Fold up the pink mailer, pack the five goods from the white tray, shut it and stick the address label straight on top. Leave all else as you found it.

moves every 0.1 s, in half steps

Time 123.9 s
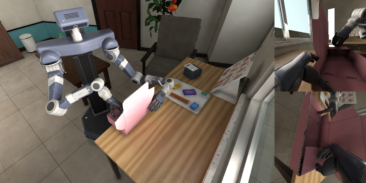C544 R465682385496584446596518520013t517539621i520562622m504573623r488582622l472584609e375661387 L521696419431567471508547588096t520513622i521399626m504394625r487393621l472396602e497692494

R503504487493454496500t498478502i500519503m500507502
R505504488492454492500t497469505i501527504
R505506488491454490500i501529503
R505506488491454490500i501518499
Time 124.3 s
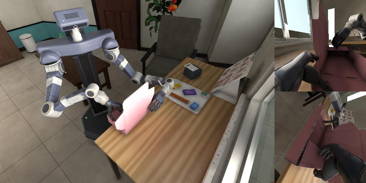C544 R466683383521580443584515552054t515514624i521587626m504581625r488582622l472584609e366665387 L521696419431567471508547588096t520513622i521400626m504394625r487393621l472396602e497692494

R506508490495458489500t500496500i501510499
R506510492501466487500i501504500e474516505 Li501507501
R505514495509476485500i501499500
R501516496514486482500i500495501
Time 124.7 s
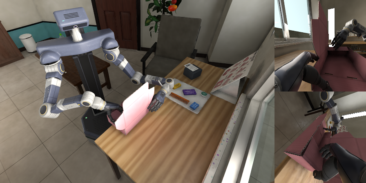C544 R468685381542578453572504570059t515512624i521592625m504581625r488582622l472584609e360669388 L521696419431567471508547588096t520513622i521400625m504394625r487393621l472396602e497692494

R499518498518490481500i500494500
R499518498520492480500i500493501 Li502508502
R499518498520494480500i501492500 Li502509502
R499518498519494478500i501492500
